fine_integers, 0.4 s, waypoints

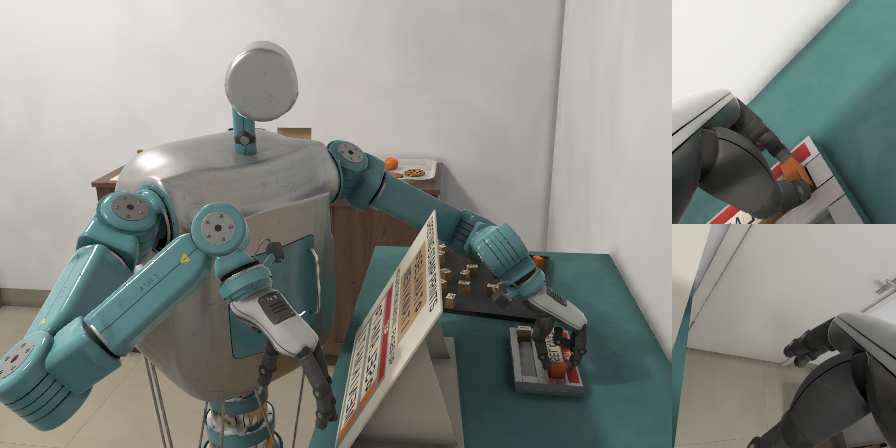R 468 -239 176, 0 0 -100, 100 0 0, 96, tips 15 -12 123, 21 106 124, 4 106 125. L 571 256 48, -1 0 -100, -82 -57 1, 9, tips 15 -30 124, 15 -64 125, 7 -45 63. Base. Camera 1032 -710 650, -68 66 -32, 71 71 -3
46786,-23859,17617,-22192,-22213,-22,9600,1501,-1200,12308,2122,10562,12426,404,10632,12533,57134,25591,4785,27788,-14594,-147,885,1506,-3039,12410,1513,-6388,12489,664,-4461,6251,0,0,0

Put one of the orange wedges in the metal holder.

46796,-23862,17614,-22208,-22210,-1,9600,1500,-1198,12308,2123,10560,12426,403,10630,12534,57134,25591,3585,27774,-14500,-155,0,1553,-3154,12372,1569,-6258,12423,660,-4414,6319,-28,17,1
